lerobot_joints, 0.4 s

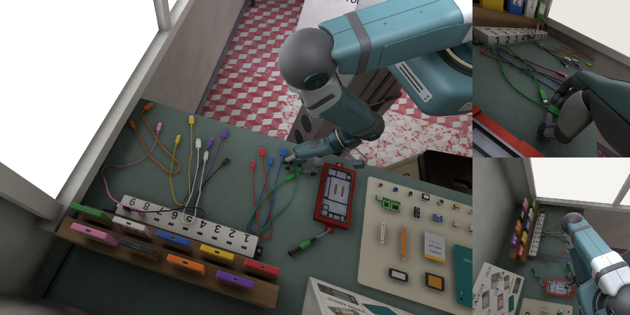R joints 100 99 131 -96 28, 46 -240 799, 24 -26 -94, -53 -84 9, 13, tips 17 27 106, 18 67 107, 6 43 75. Torso joints 842. Base. Camera 290 -595 1599, -39 22 -89, 36 93 7
{"j1.pos": 100.3, "j2.pos": 98.6, "j3.pos": 130.6, "j4.pos": -95.6, "j5.pos": 28.1, "grip.pos": 13, "thumb_x.pos": 17.1, "thumb_y.pos": 27.4, "thumb_z.pos": 106.3, "index_x.pos": 17.6, "index_y.pos": 66.6, "index_z.pos": 107.5, "middle_x.pos": 6.2, "middle_y.pos": 43.4, "middle_z.pos": 74.6, "t1.pos": 842.0, "forward.pos": 0.0, "left.pos": 0.0, "turn_left.pos": 0.0}

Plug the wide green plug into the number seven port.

{"j1.pos": 100.3, "j2.pos": 99.1, "j3.pos": 129.9, "j4.pos": -95.3, "j5.pos": 28.1, "grip.pos": 8, "thumb_x.pos": 17.7, "thumb_y.pos": 32.3, "thumb_z.pos": 106.0, "index_x.pos": 17.6, "index_y.pos": 61.6, "index_z.pos": 107.5, "middle_x.pos": 6.2, "middle_y.pos": 43.4, "middle_z.pos": 73.9, "t1.pos": 841.8, "forward.pos": 0.1, "left.pos": 0.0, "turn_left.pos": 0.0}
